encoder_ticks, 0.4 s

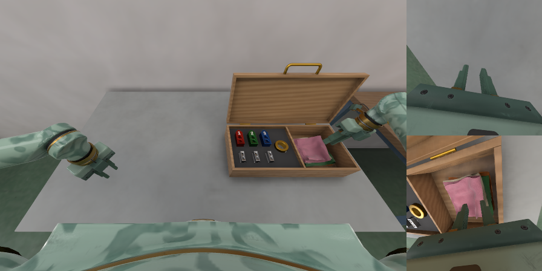R joints 42 57 -24 54 110 -114 18, 448 -557 93, 0 25 -97, 2 -97 -25, 28. L joints 82 81 -107 128 -134 81 -91, 311 354 97, 0 0 -100, 86 -50 0, 27. Torso joints 385. Base. Head 0 54. Camera 123 0 592, 58 0 -81, 0 -100 0
2528,2692,1779,2661,3299,755,2257,28,2986,2966,828,3506,522,2968,1009,27,385,0,0,2048,2049,2667

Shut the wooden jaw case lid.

2498,2758,1754,2849,3296,742,2404,28,2986,2966,828,3506,522,2968,1009,27,385,0,0,2048,2048,2667
